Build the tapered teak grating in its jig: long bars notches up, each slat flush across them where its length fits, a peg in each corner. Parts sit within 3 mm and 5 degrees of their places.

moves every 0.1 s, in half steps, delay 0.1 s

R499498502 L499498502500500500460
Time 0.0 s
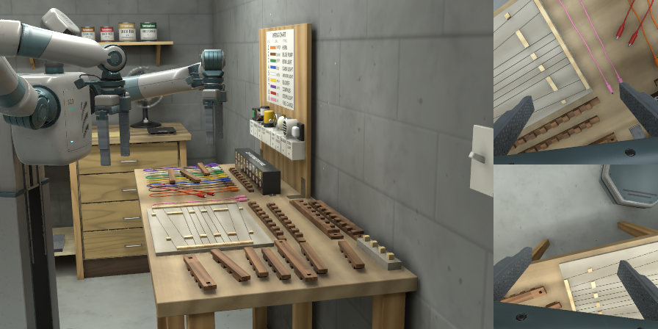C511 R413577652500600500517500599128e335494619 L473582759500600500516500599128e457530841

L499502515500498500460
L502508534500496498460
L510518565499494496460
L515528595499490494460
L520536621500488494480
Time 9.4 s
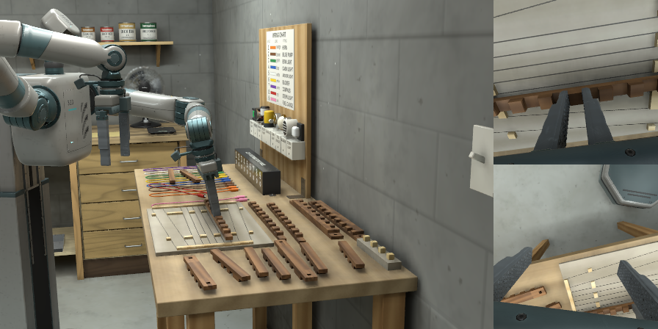C511 R413577652500600500517500599128e335494619 L476630704517598504479500598020e449559786

L496510501
L498510500
L499510502
L499508502
hold
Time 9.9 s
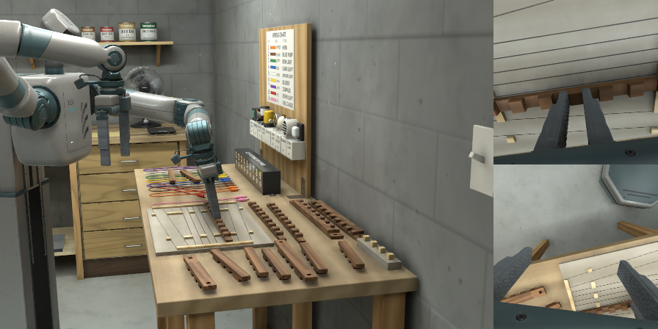C511 R413577652500600500517500599128e335494619 L476633704517598504479500598020e448561785

hold
L497498503500500500510
L497496503500500500506
hold
hold
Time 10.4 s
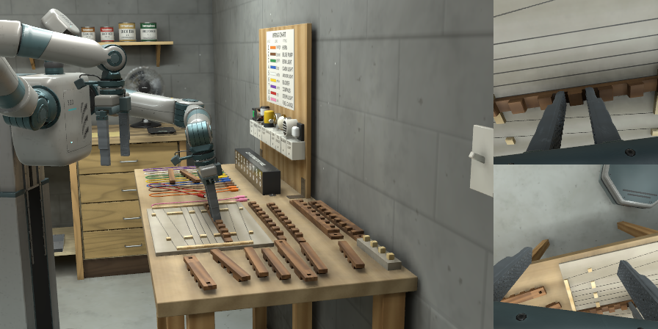C511 R413577652500600500517500599128e335494619 L476633704517598504479500598026e448561785

L499496502
L499492502
L499480502
L499462502
L499444502
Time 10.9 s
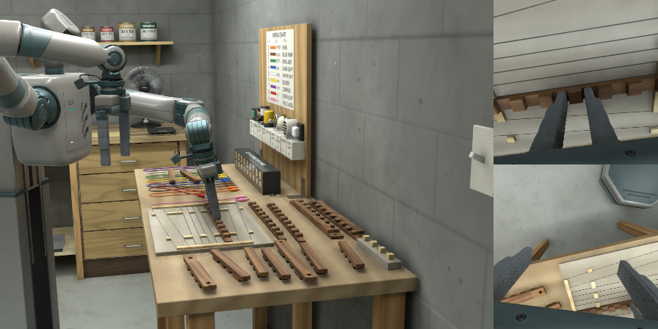C511 R413577652500600500517500599128e335494619 L476631704517598504479500598026e449559785

L499432502
L499436502
L497450503
L499470502
hold
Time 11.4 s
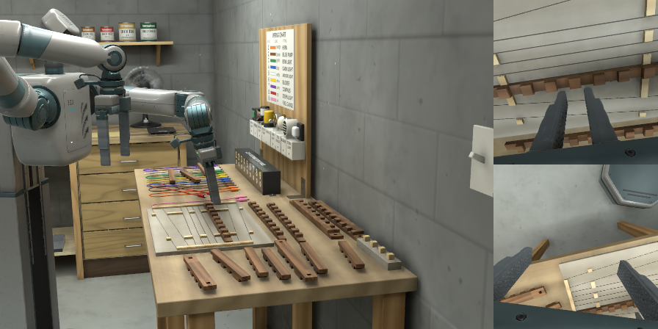C511 R413577652500600500517500599128e335494619 L476619704517598504479500598026e449552786

L499494502
hold
hold
B501498501
B502492505
B504483510
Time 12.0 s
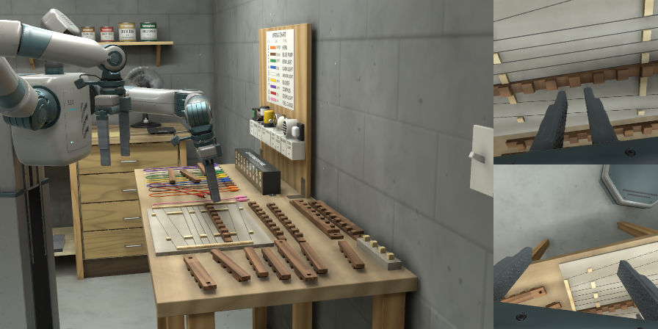C511 R413576652500600500516500599128e336494618 L476619704517598504478500598026e449552785

B507474516
B509466520
B511459524
B513453528
B515448532
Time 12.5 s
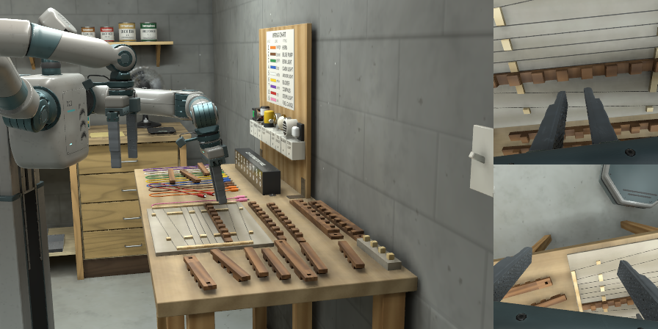C511 R423577640500600500509500600128e351494600 L482619697517598505471500596026e450552775

B516443535
B517440536
B518439537
B518440537
L499498504498500500500 B517441536
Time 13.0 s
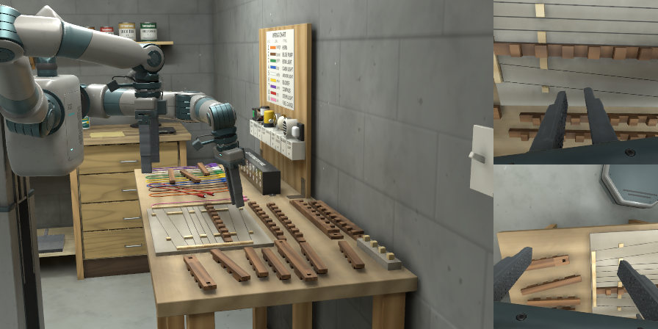C511 R445577622500600500496500600128e379494572 L496619686516598508459500591026e454552760

B516443535
B515446533
B513451530
B512457526
B510464522
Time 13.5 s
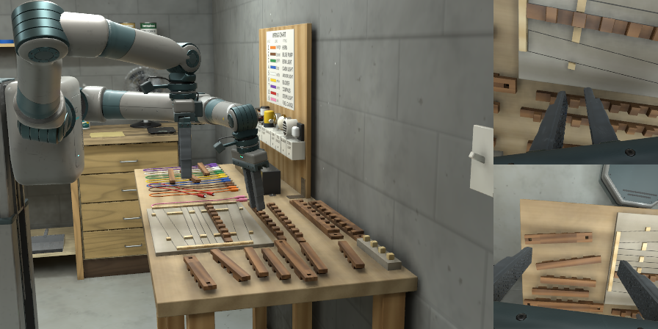C511 R467577609500600500484500599128e407494552 L510619678515599509448500586026e459552747

B508472517
B505480512
B503489507
hold
hold
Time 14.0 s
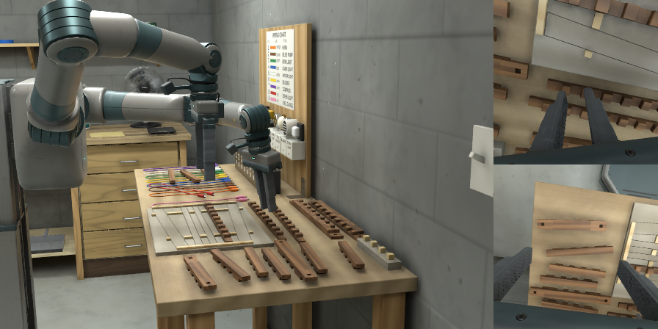C511 R476577604500600500479500598128e416494546 L516619676514599509444500583026e461552743

hold
hold
hold
hold
hold
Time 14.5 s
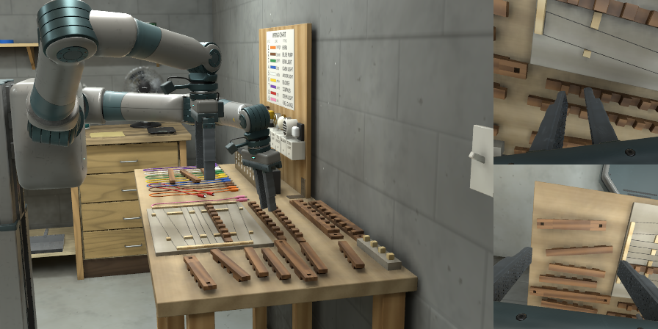C511 R476577604500600500479500598128e416494545 L516619676514599509444500583026e461552743

hold
hold
hold
hold
L497500521499508502500
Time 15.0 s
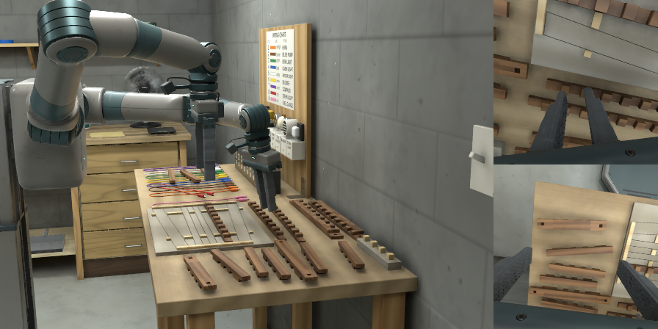C511 R476577604500600500479500598128e416494545 L515619676514599509444500583026e461552743

L495504545498516507500
L494508582495526512500
L492512607493534514500
L493518630492538516500
L491522638492540516500
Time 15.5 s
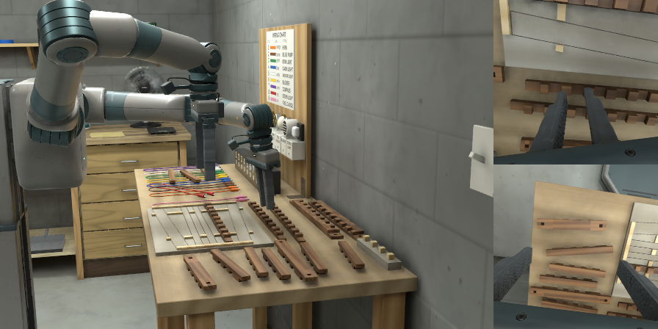C511 R476577605500600500479500598128e416494545 L515621693508600504461500592026e460554760

L492526632494534516500
L492528617497528511500
L493532586
L496532557
L497522530500502502500
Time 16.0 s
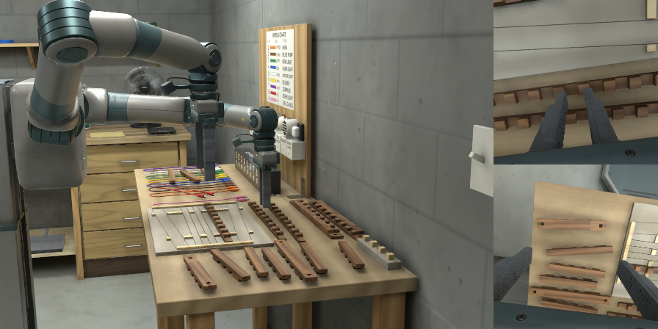C511 R476577604500600500479500598128e416494545 L513628715501600500478500598026e456559779

hold
hold
hold
hold
L498510500
L498522500
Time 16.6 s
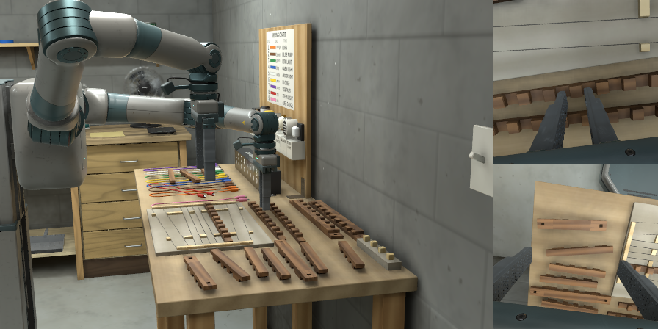C511 R476577604500600500479500598128e416494545 L513629717500600500479500598026e455559780

L496530501
L496528501
L496524501
L499520502
L499514502
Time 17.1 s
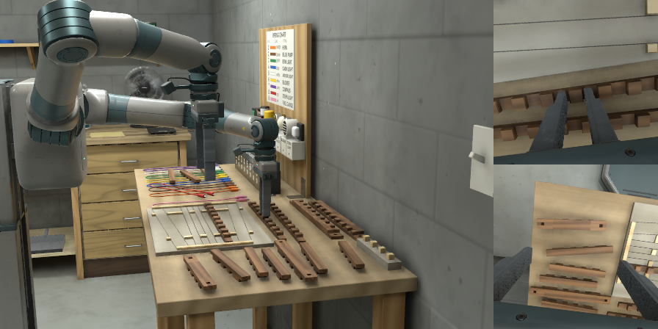C511 R476577604500600500479500598128e416494545 L513635717500600500479500598026e455563779

hold
hold
hold
L496498501500500498474
hold
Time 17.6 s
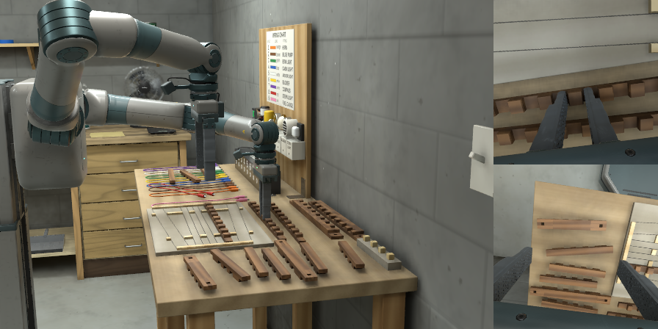C511 R476577604500600500479500598128e416494545 L514637717500600500479500598025e455563779

hold
hold
L498486500
L498468500
L489442499
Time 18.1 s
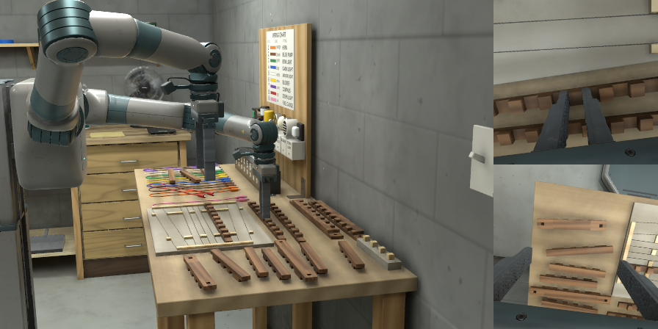C511 R476577604500600500479500598128e416494545 L513636717501600500479500598020e455563780

L474420496
L446414489
L412428477
L385450467500500502500
L367474463
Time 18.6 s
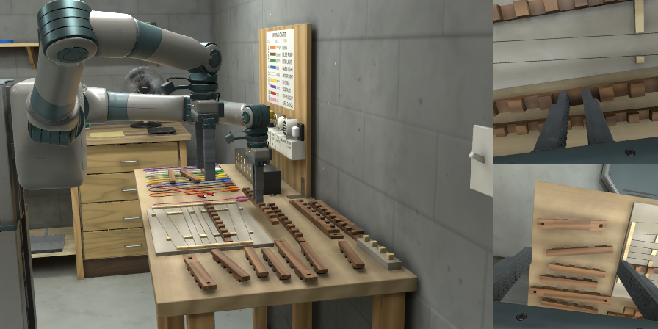C511 R476577604500600500479500598128e416494545 L504621714502600500479500598020e454555785

L361488463
L359496463
L361504463
L361512463
L371526464
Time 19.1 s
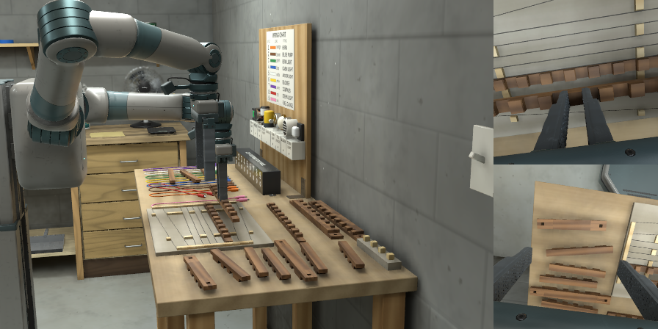C511 R476577604500600500479500598128e416494545 L475619705501600500478500598020e453556787

L391544469
L420552479
L452550487
L476536496
L491520498
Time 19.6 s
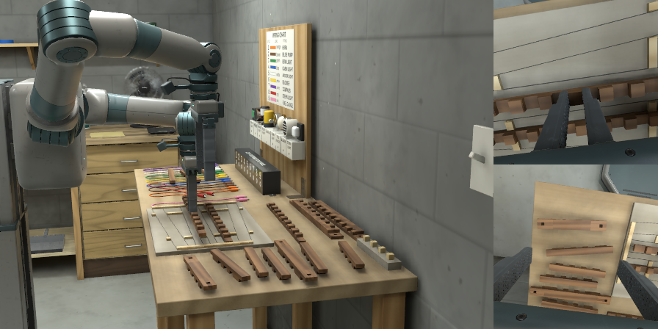C511 R476577604500600500479500598128e416494545 L457629700500600500479500598020e453564784

hold
hold
hold
hold
L497502503
L497506503
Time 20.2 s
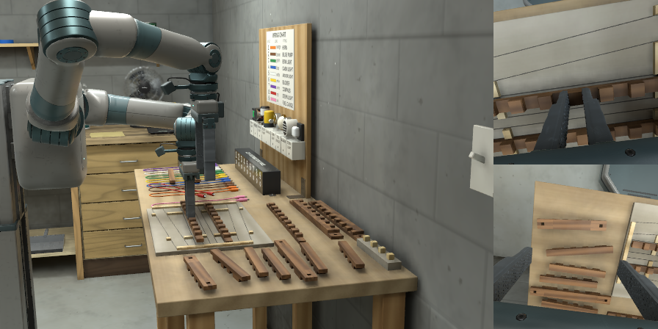C511 R476577604500600500479500598128e416494545 L456630700500600500479500598020e453564784

L497508503
L499508502
L499508502
L498508500
L498510500
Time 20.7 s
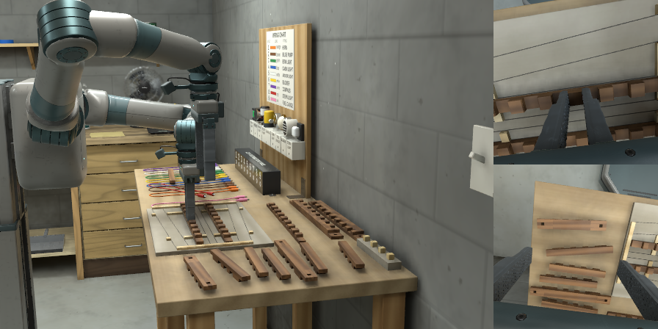C511 R476577604500600500479500598128e416494545 L456633700500600500479500598020e453566785

L498508500
hold
hold
L499500502500500500510
L499498502500500500506
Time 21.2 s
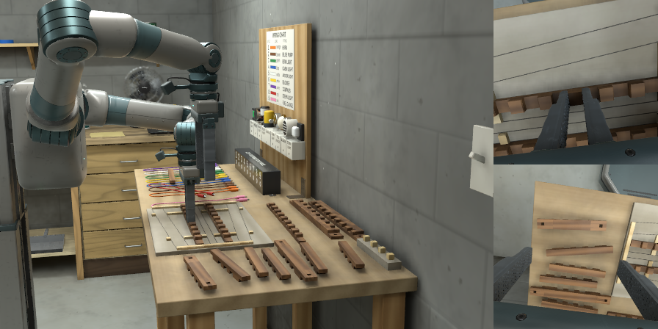C511 R476577604500600500479500598128e416494545 L456634700500600500479500598030e452567785

hold
hold
L496496501
L496492501
L499476502
L507456502
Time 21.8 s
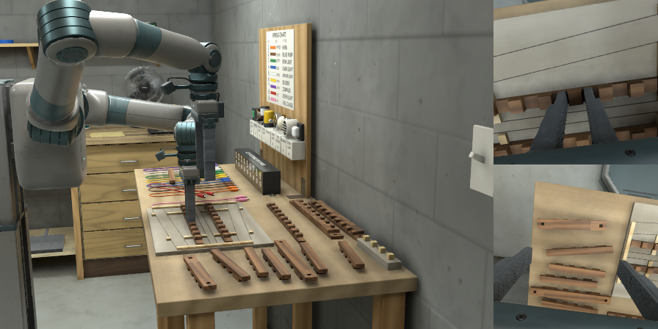C511 R476577604500600500479500598128e416494545 L456633700500600500479500598026e453566785

L537442507500500498500
L571438513499500496500
L608452519500500494500
L629468523502500493500
L643484526502502491500
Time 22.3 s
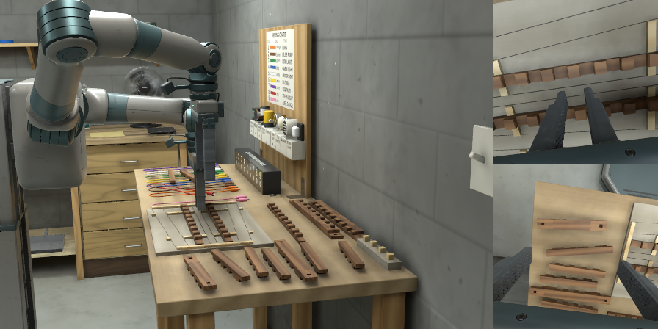C511 R476577604500600500479500598128e416494545 L469623702502600500479500598026e453558785

L649492527501502489500
L649496527501502487500
L649498527501502487500
L649502527503502487500
L646506525503502487500
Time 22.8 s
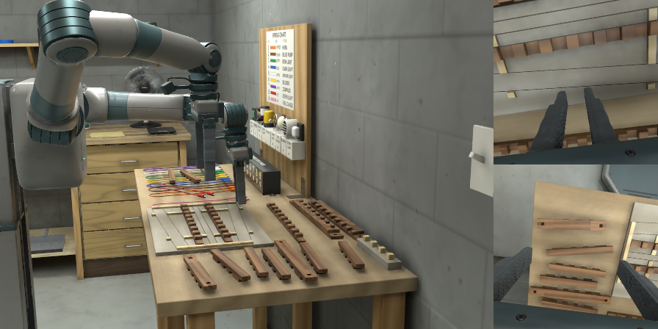C511 R476577604500600500479500598128e416494545 L501621708508600501480500598026e455555781

L634518524503502487500
L614528521501502487500
L581538517501502489500
L548538511501500489500
L520526505
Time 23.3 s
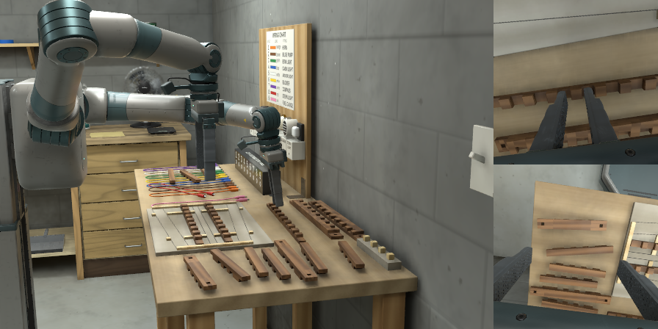C511 R476577604500600500479500598128e416494545 L526627712515599503481500598026e458557772

hold
hold
hold
hold
hold
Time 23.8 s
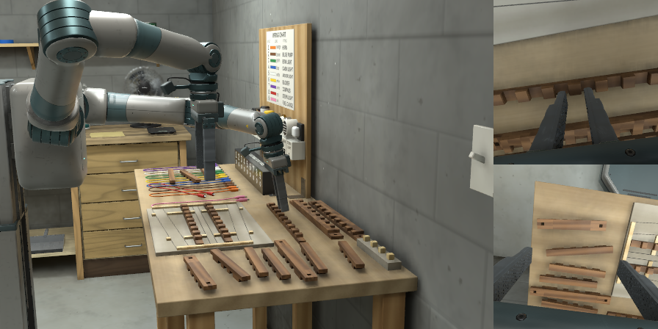C511 R476577604500600500479500598128e416494545 L528629712517598503481500598026e458558772

L498510500
L498522500
L498528500500502500500
L498526500
L498524500
L498520500
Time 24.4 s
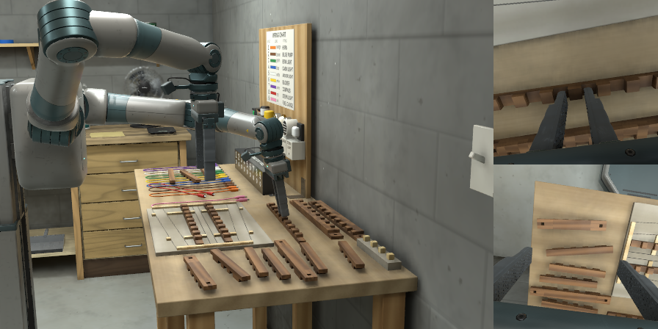C511 R476577604500600500479500598128e416494545 L528634712517598503482500598026e457561771

L498514500
L499504502500500500474
hold
hold
hold
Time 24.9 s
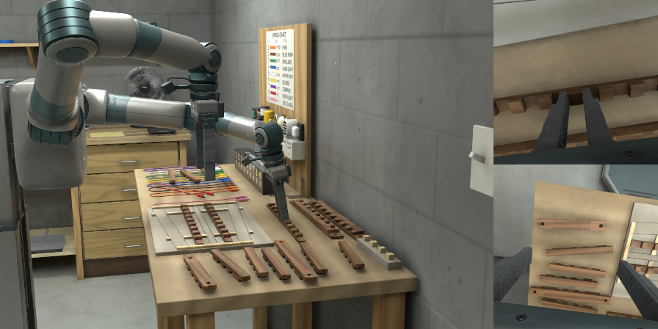C511 R476577604500600500479500598128e416494545 L528637712517598503482500598020e457562771

L497494503
L496478501
L494456500
L479428497
L455414495
L419422489
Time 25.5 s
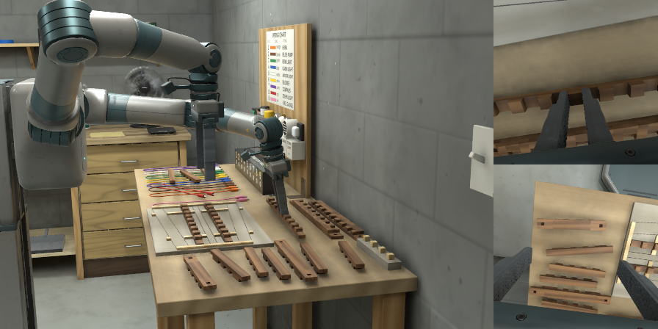C511 R476577604500600500479500598128e416494545 L527629712518598503482500598020e457556774

L387442485500498500500e489482546
L364466482e487494547
L355484480e487502540
L351496479e489506532
L351502479501498504500e493508520
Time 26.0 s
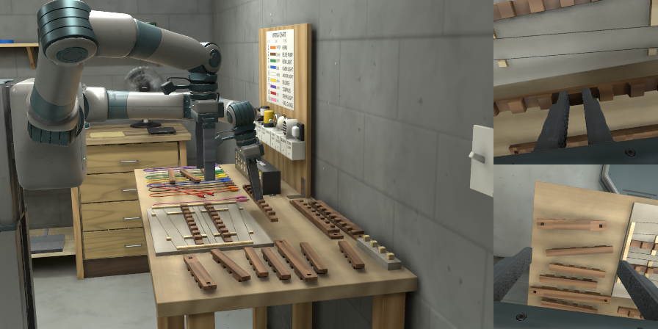C511 R476577604500600500479500598128e416495545 L502619708519598503481500598020e454554784

L351508479e495518512
L355516480e497522505
L370532483499498502500
L393548485
L430552491
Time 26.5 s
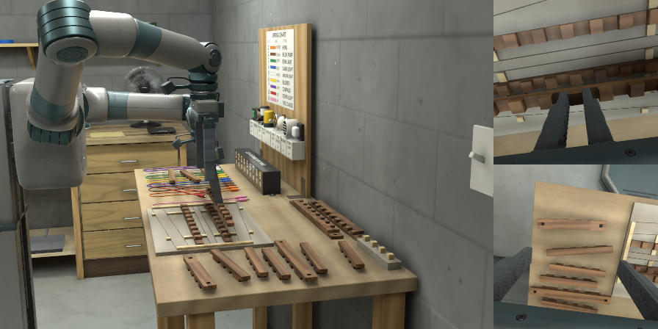C511 R476577604500600500479500598128e416494545 L473622703518598504479500598020e453558785

L460546496500498502500
L483530498
hold
hold
hold
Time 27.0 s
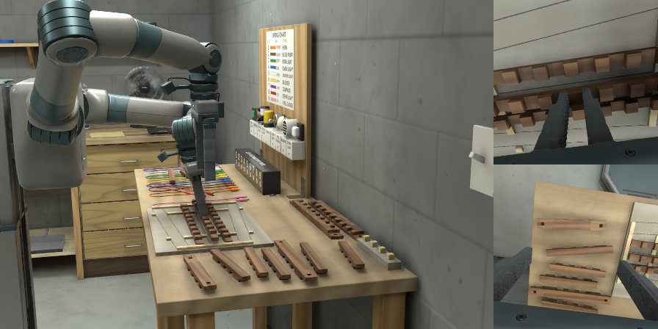C511 R476577604500600500479500598128e416494545 L466630702517598504478500598020e453563784

hold
L499500502
L499504502500502500500
L499510502
L499512502
L498512500
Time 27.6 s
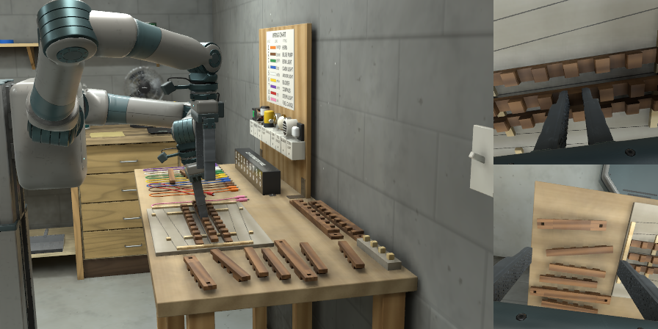C511 R476577604500600500479500598128e416494545 L466632702517598504479500598020e453564784

L498512500
L498510500498500499500
hold
hold
hold
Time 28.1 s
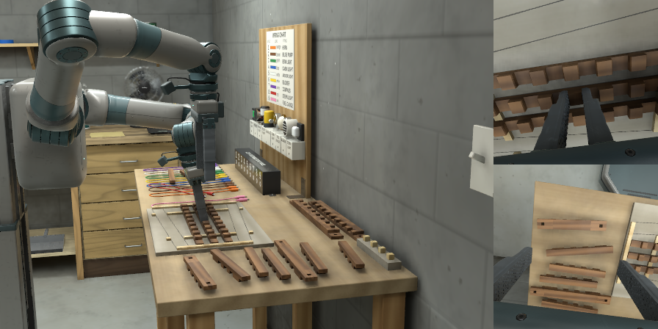C511 R476577604500600500479500598128e416494545 L466634702517598503479501598020e453565785

L497500503500500500510
L499498502500500500506
L498496500
hold
hold
L498492500
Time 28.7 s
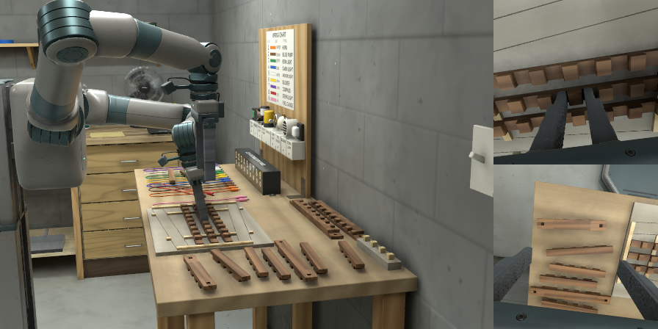C511 R476577604500600500479500598128e416494545 L466634702517598503479500598026e453565785

L500474502
L509452504
L542440512500500498500
L581440519500502498500
L618454528501502496500
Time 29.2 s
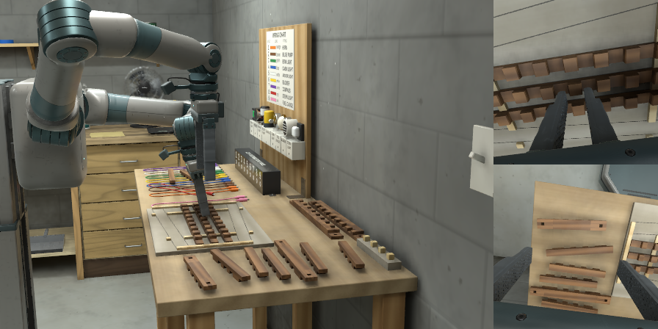C511 R476577604500600500479500598128e416494545 L470626703518598503479501598026e453559786

L640472533501504496500
L651486535500504494500
L655494536500504494500
L655496536500504492500
L655496536502504491500
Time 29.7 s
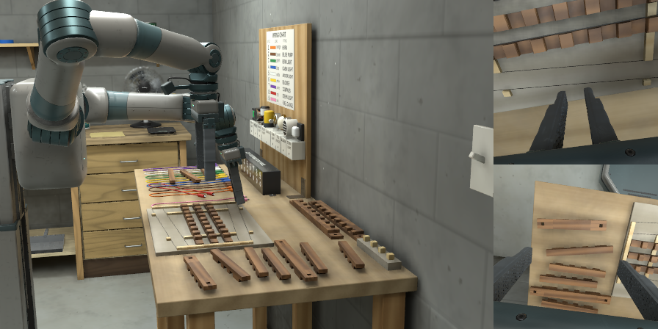C511 R476577604500600500479500598128e416494545 L501622710520598503482500598026e454555785

L655498536501504489500
L657498535501504489500
L655500536
L653504536500504492500
L638514534502504491500
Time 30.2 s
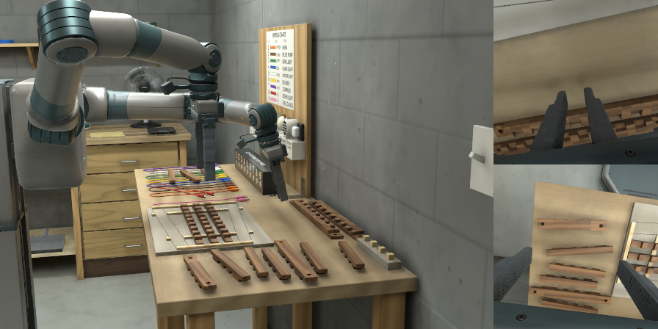C511 R476577604500600500479500598128e416494545 L535621717524597504484500599026e458554772

L623524529502504491500
L588532521502504491500
L555536513502504491500
L527528508
L509516504
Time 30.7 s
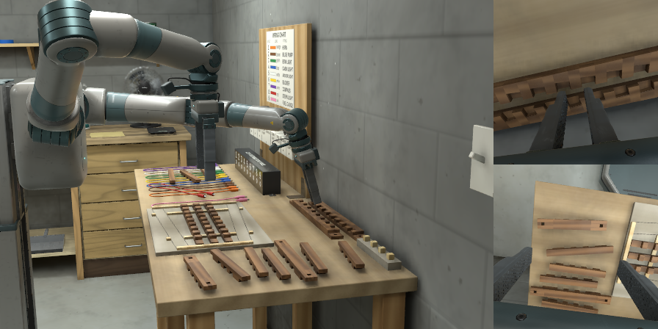C511 R476577604500600500479500598128e416494545 L556627722528596503488500599026e460557757

hold
hold
hold
hold
hold
hold
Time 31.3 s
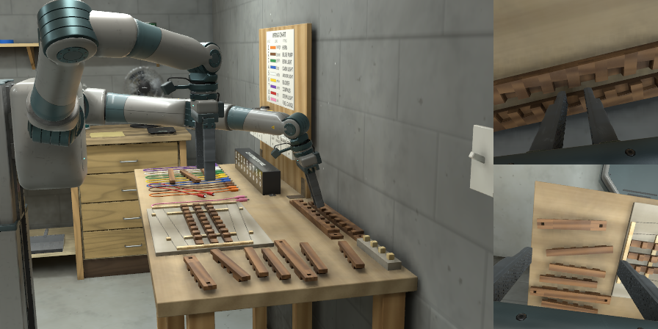C511 R476577604500600500479500598128e416494545 L557629722529596504488500599026e460558756

L494498501
hold
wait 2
L496508501
L496520501
L496526501
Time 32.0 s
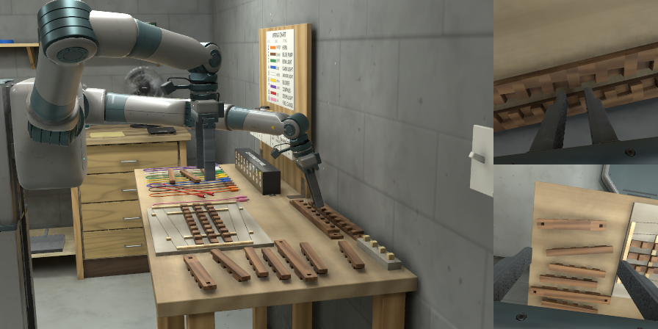C511 R476577604500600500479500598128e416494545 L557630722529596504488500599026e460559756

L496524501
L496522501
L496520501
L496514501
L496504501500500498474
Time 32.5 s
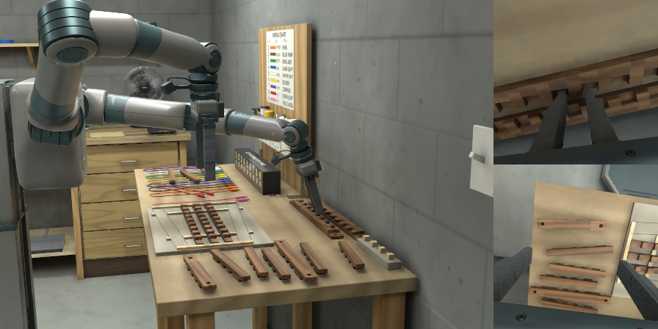C511 R476577604500600500479500598128e416494545 L557635722529596504488500599026e460562755

hold
hold
L497498503500500500500
L497494503
L497474503
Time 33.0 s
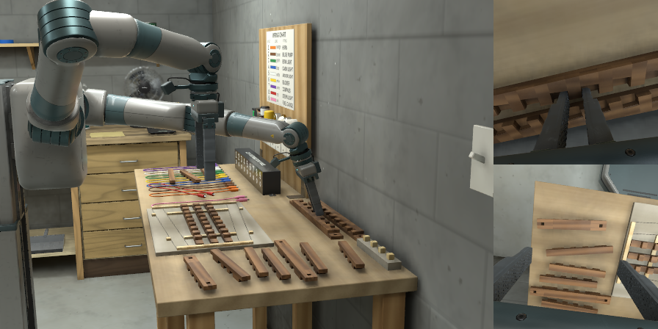C511 R476577604500600500479500598128e416494545 L557636722530595504488500599020e460562756

L492450500
L470422495
L440412490
L410424485500498500500
L384450480
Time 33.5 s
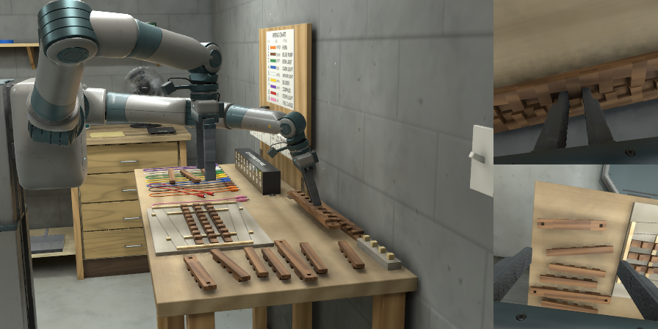C511 R476577604500600500479500598128e416494545 L552624721530595504488499599020e459554767

L366474474499498502500e481494583
L353488471499498502500
L344494469499496502500
L338496468
L338498468501496504500
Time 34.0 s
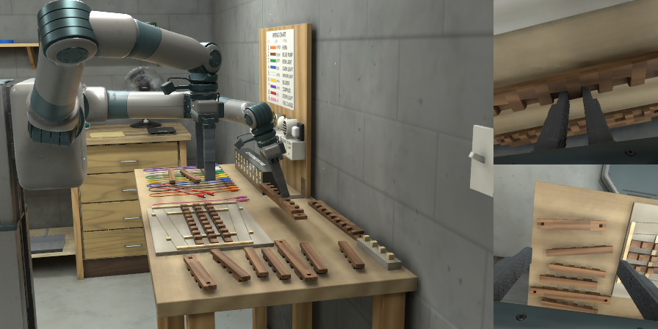C511 R476577604500600500479500598128e416495545 L523619714531595504485500599020e454552784

L338498468
L338500468501496504500
L338498468499496502500
L338498468499496502500
L338498468e506520476
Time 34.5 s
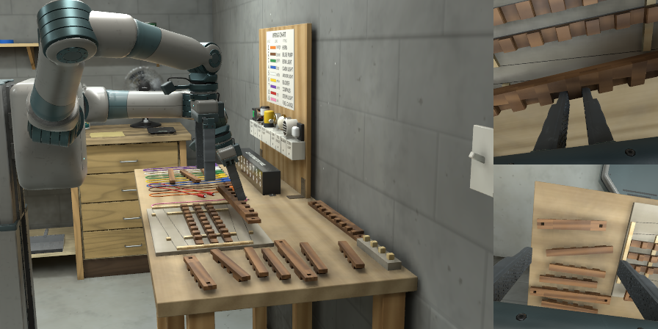C511 R476577604500600500479500598128e416495545 L489619707530595505483500598020e453553787

L337502466500496502500e513522460
L339504466e518504448
L348516468500496502500e521488437
L363534472e520496431
L392548480500496502500e518498438
